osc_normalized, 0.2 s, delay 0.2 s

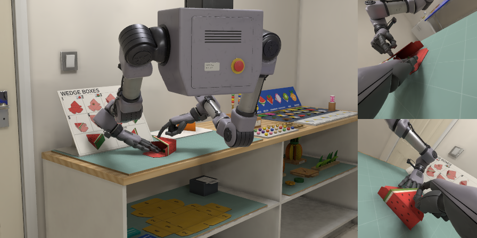R 520 -99 862, 15 28 -95, 45 83 32, 0, tips 33 78 95, 26 107 122, 5 40 64, -11 37 59, -27 36 54. L 560 54 781, 3 -18 -98, 33 93 -16, 30, tips 56 -104 74, 30 -143 98, 5 -154 102, -20 -145 98, -44 -122 85. Base. Camera -1339 707 1297, 90 -41 -17, -41 -91 0

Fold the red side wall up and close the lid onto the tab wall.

[0.005, 0.001, -0.030, -0.011, 0.004, -0.001, 1.00, 0.000, 0.000, 0.000, -0.003, 0.013, -0.002, 0.000, 0.000, 0.000, 0.000, 0.000, 0.000, 0.000, 0.000, 0.000, 0.000, 0.000, 0.000, 0.000, 0.000, 0.000, 0.69, 0.000, 0.000, 0.000, 0.000, -0.009, -0.009, 0.000, 0.009, 0.011, 0.000, 0.000, 0.000, 0.000, 0.000, 0.000, 0.000, 0.000, 0.000]
